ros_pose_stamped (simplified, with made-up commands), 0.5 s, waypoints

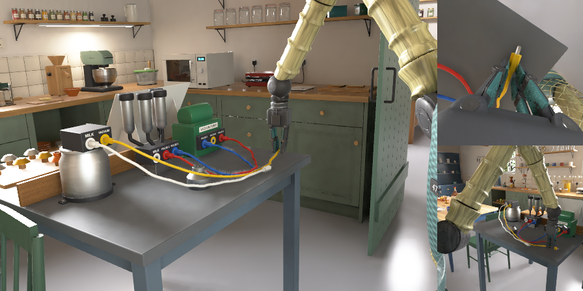R 429 -687 42, 0 1 -100, -91 42 0, 16. Camera 626 769 433, 2 -97 -25, -100 -1 -4
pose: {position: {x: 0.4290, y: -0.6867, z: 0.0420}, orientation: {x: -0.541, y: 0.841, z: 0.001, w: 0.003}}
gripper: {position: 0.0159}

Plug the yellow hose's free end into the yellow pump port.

pose: {position: {x: 0.5006, y: -0.6994, z: 0.0868}, orientation: {x: -0.753, y: 0.658, z: 0.000, w: 0.002}}
gripper: {position: 0.0002}
